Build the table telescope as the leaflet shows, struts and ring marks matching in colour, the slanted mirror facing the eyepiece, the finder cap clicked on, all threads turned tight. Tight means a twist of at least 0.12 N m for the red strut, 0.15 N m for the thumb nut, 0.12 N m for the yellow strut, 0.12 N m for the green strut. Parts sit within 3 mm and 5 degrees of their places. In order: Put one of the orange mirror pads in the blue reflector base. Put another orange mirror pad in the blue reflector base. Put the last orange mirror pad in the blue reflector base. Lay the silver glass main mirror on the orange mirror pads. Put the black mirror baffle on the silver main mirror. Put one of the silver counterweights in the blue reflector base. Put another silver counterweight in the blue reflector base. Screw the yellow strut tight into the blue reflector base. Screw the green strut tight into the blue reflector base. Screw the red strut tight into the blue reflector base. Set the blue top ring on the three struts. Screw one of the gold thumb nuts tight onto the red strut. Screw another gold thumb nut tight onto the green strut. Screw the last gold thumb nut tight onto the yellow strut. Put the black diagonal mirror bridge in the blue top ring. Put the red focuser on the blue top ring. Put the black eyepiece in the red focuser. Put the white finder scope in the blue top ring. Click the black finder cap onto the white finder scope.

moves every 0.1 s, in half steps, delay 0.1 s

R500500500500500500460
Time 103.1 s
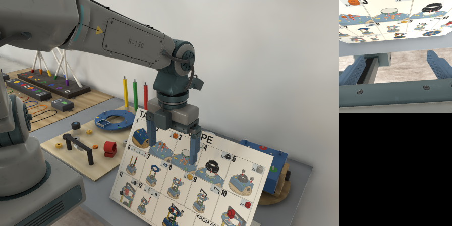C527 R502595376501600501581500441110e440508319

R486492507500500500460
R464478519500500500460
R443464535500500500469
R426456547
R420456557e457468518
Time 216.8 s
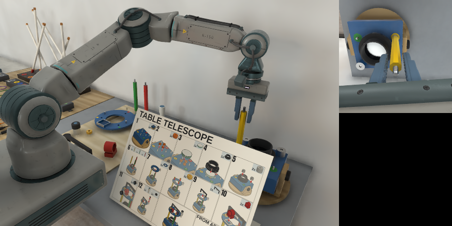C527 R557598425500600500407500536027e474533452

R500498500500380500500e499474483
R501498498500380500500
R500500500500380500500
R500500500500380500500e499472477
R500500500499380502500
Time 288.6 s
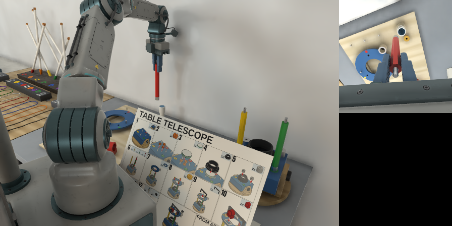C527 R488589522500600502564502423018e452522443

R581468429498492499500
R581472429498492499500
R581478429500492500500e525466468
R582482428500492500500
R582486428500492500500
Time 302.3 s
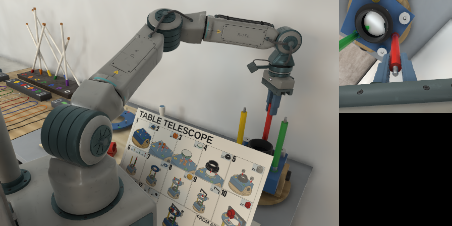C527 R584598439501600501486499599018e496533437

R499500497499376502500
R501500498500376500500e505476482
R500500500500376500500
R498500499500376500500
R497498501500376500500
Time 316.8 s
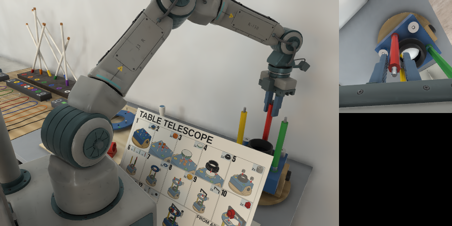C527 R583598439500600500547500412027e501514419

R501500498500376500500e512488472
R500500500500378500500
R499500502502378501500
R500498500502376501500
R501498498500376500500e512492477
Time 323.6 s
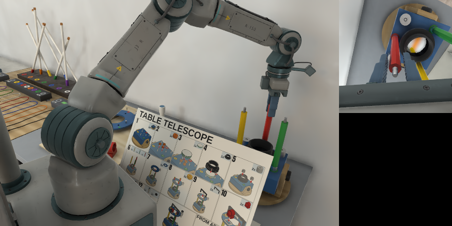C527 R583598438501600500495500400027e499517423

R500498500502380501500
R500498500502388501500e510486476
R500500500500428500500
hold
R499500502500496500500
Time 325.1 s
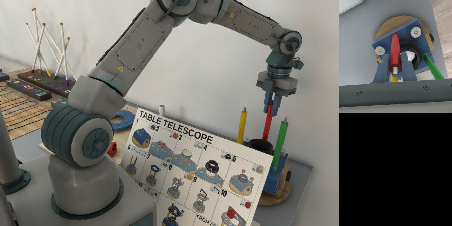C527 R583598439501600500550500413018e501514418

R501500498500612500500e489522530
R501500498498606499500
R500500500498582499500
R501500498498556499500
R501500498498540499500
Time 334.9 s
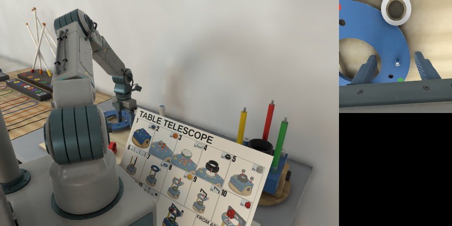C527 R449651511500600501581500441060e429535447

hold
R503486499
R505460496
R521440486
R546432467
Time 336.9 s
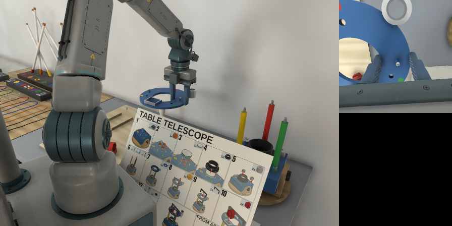C527 R511602468501600501583500444048e457496418

R584452442e534486473
R584454442
R584456442
R586456443500498500500
R584456442
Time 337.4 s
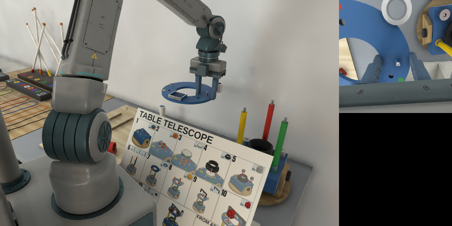C527 R534590453501600501584499445048e466492410

R586458443
R586460443
R587462441500498500500e542510497
R587464439
R587468439
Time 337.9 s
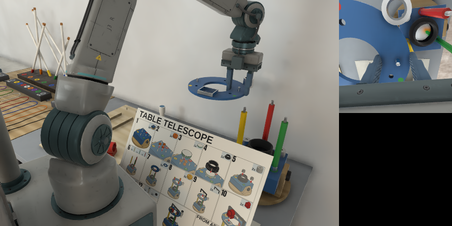C527 R556579437501600500585499447048e477493407

R589472440
R590478438500498500500
R590486438
R585502440
R576524449e564538499
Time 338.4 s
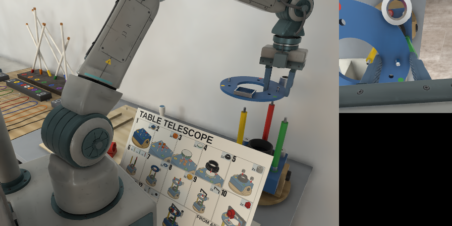C527 R580574421501600500585499447048e493498405

R552540464e547534504
R527546482
R507534495
R500516500
hold
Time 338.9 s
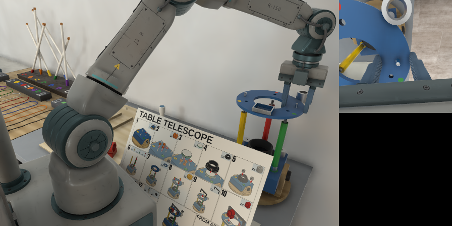C527 R590583415501600500585499447048e504505405

hold
hold
R498500499502498501500
R498504499
R500508500
R500508500
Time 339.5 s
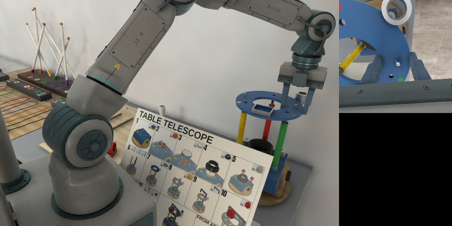C527 R589584415501600501585499448048e504505405

R500508500
R500508500
R500510500
R499510502
R497510501
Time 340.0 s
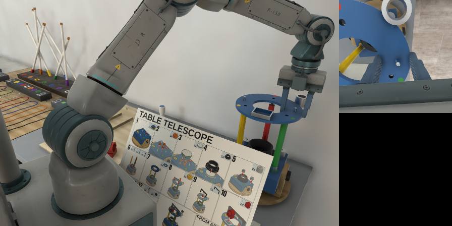C527 R590586415501600501585499448048e504506405

R498510499
R500510500
R500510500
R500508500
hold
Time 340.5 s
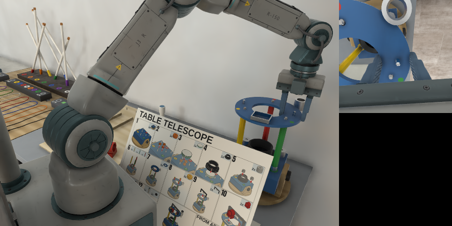C527 R589589415501600501585499448048e505507406

R500500500
hold
hold
R500500500500500500515
hold
hold
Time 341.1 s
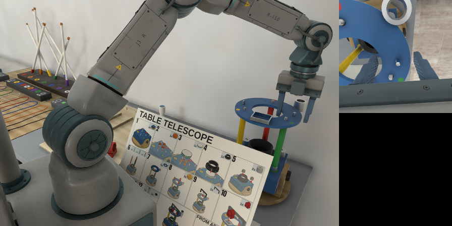C527 R590590415501600501585499448063e505507406

hold
R500486500
R500458500
R489436508
R472428524
R449442546e451472508
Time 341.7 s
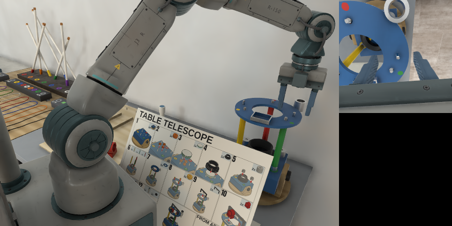C527 R589582415501600501585499448063e503505405

R431470564
R420498573
R417512574
R418518572
R420524573
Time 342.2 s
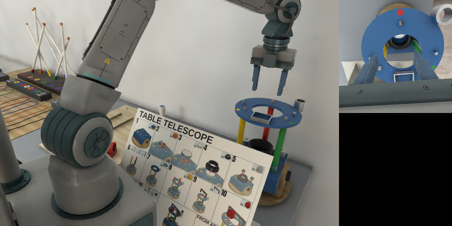C527 R571576431501600501585499448063e488498407

R420528573e453494521
R420532572e456498525
R422534572
R423536571
R423538571
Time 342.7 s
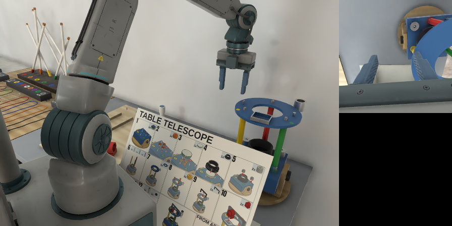C527 R550584451501600501585499448063e476496412

R421540570
R423542571
R424546569499500502500e466520536
R425548567e466524539
R425548567e467524537
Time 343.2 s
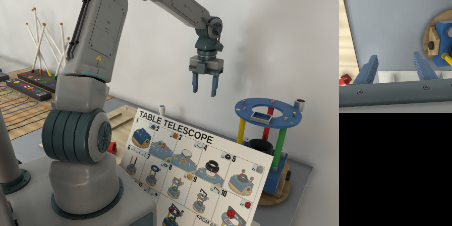C527 R530594469501600501585500448063e467499420

R427548568e470526536
R428552566e471530539
R428556566e470536541
R429558564
R432562562
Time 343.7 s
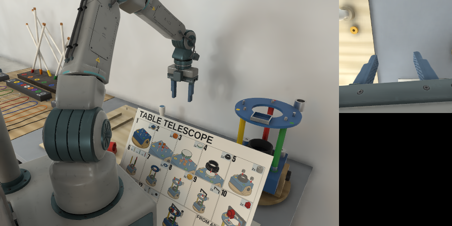C527 R510608487500600500585500448063e459507430

R435564561
R436568559
R438574556
R446578549
R457582541e480562539
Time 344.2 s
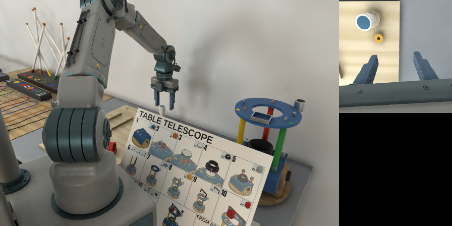C527 R493626503500600500585500448063e452520441

R469574529
R480562517
R492540507
R499518502
hold
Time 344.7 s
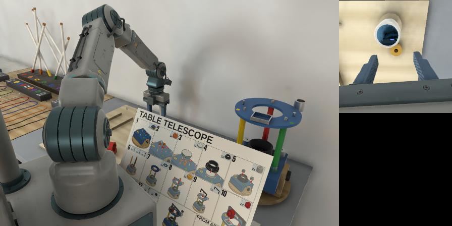C527 R485643510500600500585500448063e450532449

hold
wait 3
R501498498
hold
hold
hold
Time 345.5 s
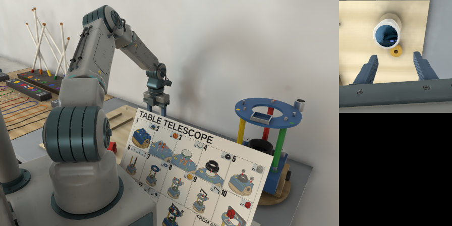C527 R485644510500600501585500448063e450532449

R503520499500500500481
R503542499
R503548499
R500540500
R500522500
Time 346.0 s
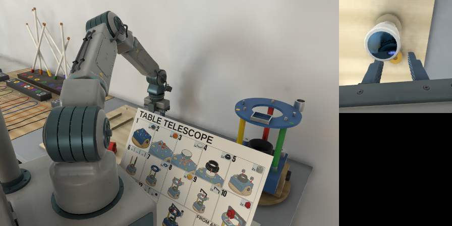C527 R486651510500600500585500448044e451536451

hold
hold
hold
R500500500502500501471
hold
hold
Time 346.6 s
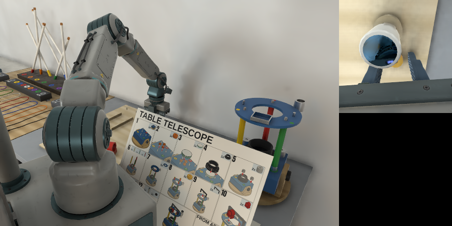C527 R486653510500600501585501448029e452538451

hold
R504486497
R511464492
R528444481
R547434466e513450475
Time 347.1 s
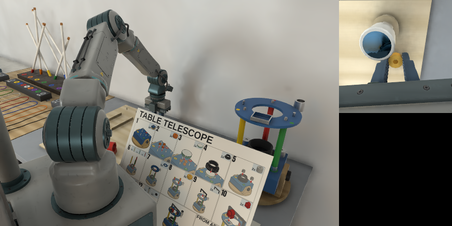C527 R487649509500600501585501448024e452535450

R562430458
R569430453
R573432450
R574434448
R573434450
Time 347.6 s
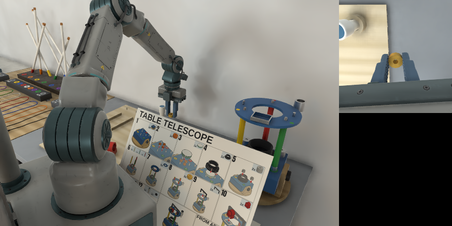C527 R504631497500600502585501448024e459521442

R573436450
R576436449
R576436449e527470469
R576438449
R574440448
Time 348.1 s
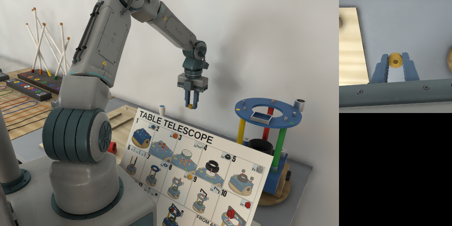C527 R524614484500600501585501448024e467511433

R577440447
R577440447
R578442448
R579444446
R579444446
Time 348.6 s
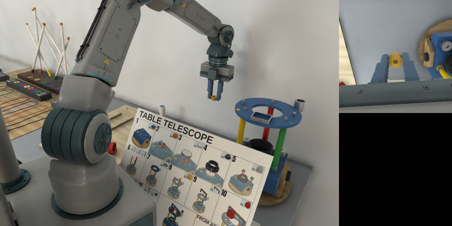C527 R544598470500600501585501448024e476505424

R579446446e534498482
R579448446
R579450446
R581452443
R584456442
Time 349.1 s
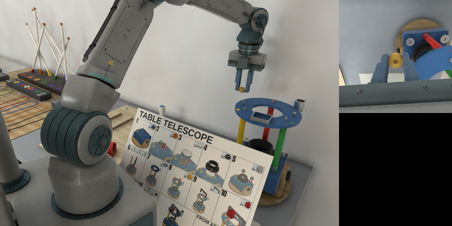C527 R565584455500600501585501448024e487504419

R583466444
R579480446
R562502458
R538522474
R514528489
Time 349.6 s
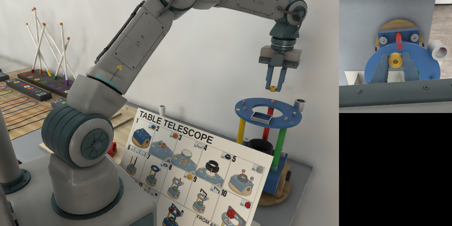C527 R584579442500600501585501448024e501509413

hold
R500504500
hold
R500500500
R498500499
R498500495
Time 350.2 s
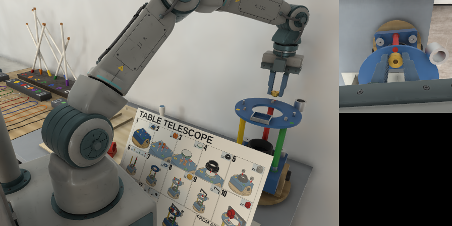C527 R585582441500600501585500448024e503511413

R496502494
R495504493
R495504493
R495502493
R496504494e493500505
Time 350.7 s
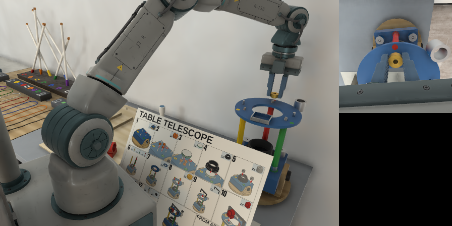C527 R584583440500600501585500448024e502509413

R497506496
R498508499
R499508497
R499510497500502500500
R500510500
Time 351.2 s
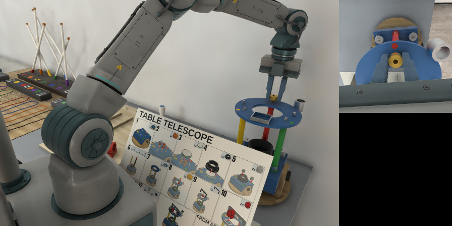C527 R584585439500600501585500448024e501509414

R500508500
R500500500
hold
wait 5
R501500498500508500500
R501500498500548500500
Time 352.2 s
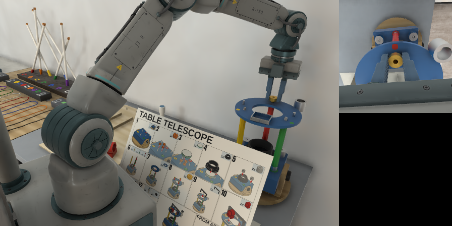C527 R584586439500600501585500447024e501510414

R501500498498594499500
R501500498498618499500
R499500497498622499500e488518532
R499500497498622499500
R498500499497622501500
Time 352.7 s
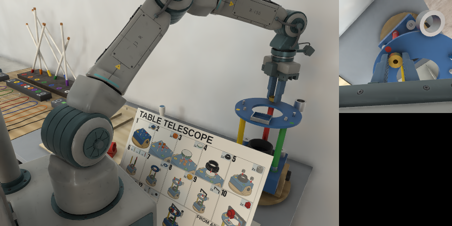C527 R584586439501600501523500403024e499512419

R498500499497622501500
R498500499498620499500e492524529
R498500499498620499500
R498500499497622501500
R500500500497622501500
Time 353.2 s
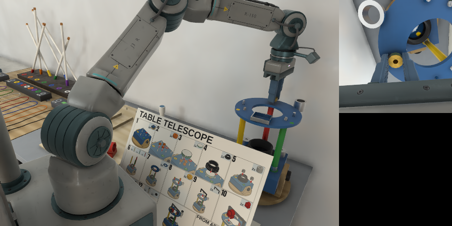C527 R584586438500600499424500436024e497518426

R500500500498622499500e498528526
R500500500500622500500
R500500500500622500500
R502500501498622499500e499528520
R502500501498622499500
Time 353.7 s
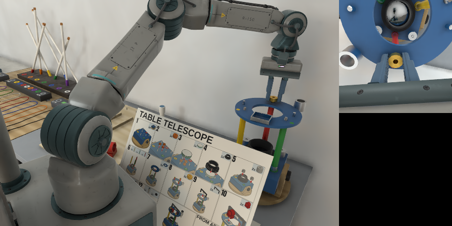C527 R583586438499600500408499540024e497524431

R502500501498622499500
R502500501498614499500e498526517
R503500499498574499500
R503500499
hold
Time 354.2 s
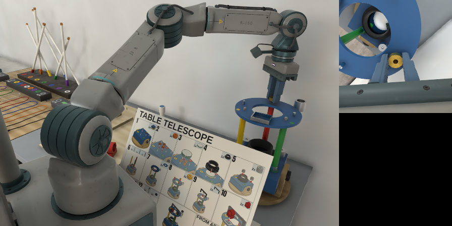C527 R583586439498600500481499598024e496530435

hold
R503500499501450498511
R503500499504400497500
R503500499504378497500e498474483
R501500498501376498500
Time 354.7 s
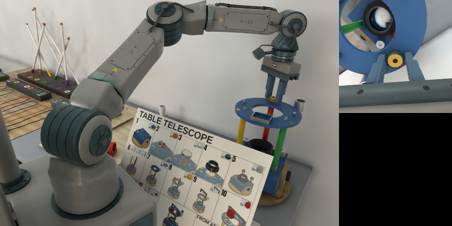C527 R583586439499600501451499587035e496528434

R500500500501376498500
R500498500503376499500e501474480
R500500500503376499500
R500502500501376498500
R500500500500376500500
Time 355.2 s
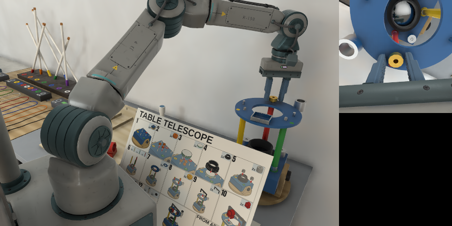C527 R584586439499600502400500493035e497521429

R498498499500378500500e508482480
R500498500500378500500
R500500500500376500500
R501500498502376501500
R501500498502376501500e509484478
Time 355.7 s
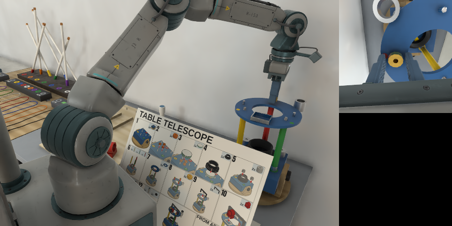C527 R583586439499600500463500407035e498515422

R500500500500378500500
R500500500500378500500
R501500498500376500500
R501500498500376500500
R500500500500376500500e507488479
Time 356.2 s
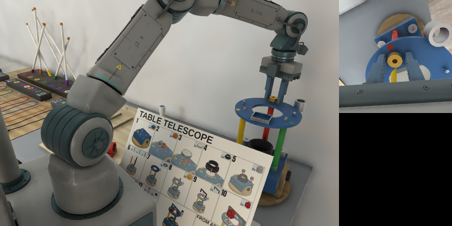C527 R584586438499600499567500426035e501511416

R497500501499378502500
R500500500499378502500
R501498498502376501500
R500498500502376501500
R500500500502376501500e507490477
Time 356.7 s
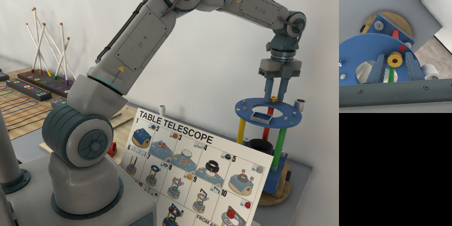C527 R584586438500600499596500529035e504508409

R500502500500376500500
R500500500500378500500
R500498500502378501500
R500498500502384501500
R502500501500426500500
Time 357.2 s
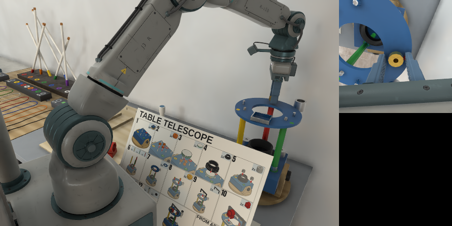C527 R584586438501600500516500599035e506505402

R500500500500472500500
hold
hold
R500500500500550500481e491504518
R500500500500600500500
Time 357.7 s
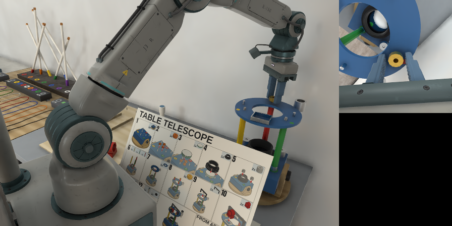C527 R584586438501600500483500599035e508505399

R499500502500622500500
R501500498498624499500
R501500498498624499500
R500500500498624499500e486510531
R500500500498624499500
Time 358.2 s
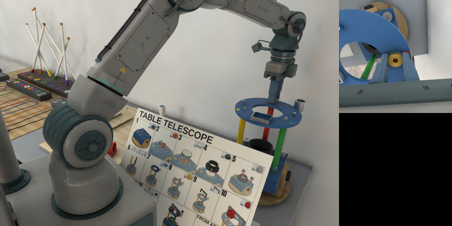C527 R584586439501600499575500566024e505507406

R500500500498622499500
R500500500498622499500
R500500500500624500500e490514529
R500500500498624499500
R502500501498624499500
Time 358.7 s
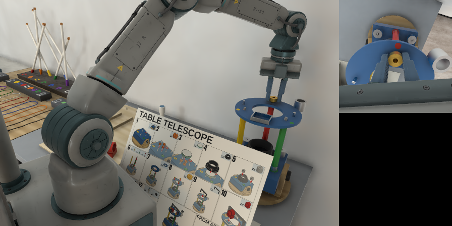C527 R583586438500600499592500461024e502510413

R503500499498624499500
R503500499498624499500e491518527
R503500499498624499500
R503500499498624499500
R503500499498624499500e491520527
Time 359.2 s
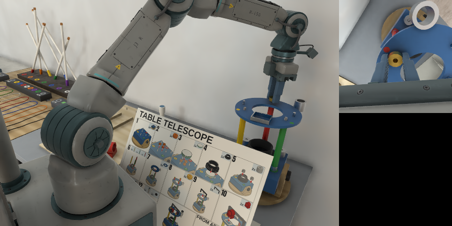C527 R583586439498600500505500400024e500514420

R503500499496624498500
R503500499496622498500
R501500498498622499500e492522525
R502500496498624499500
R501500498498624499500
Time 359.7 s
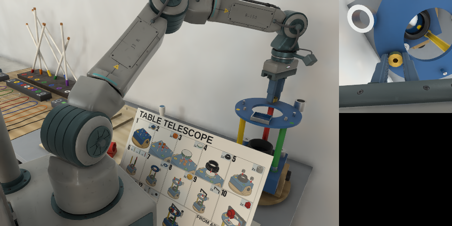C527 R583586439499600501412499452024e498519427

R501500498498624499500e494526524
R501500498497624501500
R501500498497624501500
R501500498498624499500e495526522
R501500498498624499500
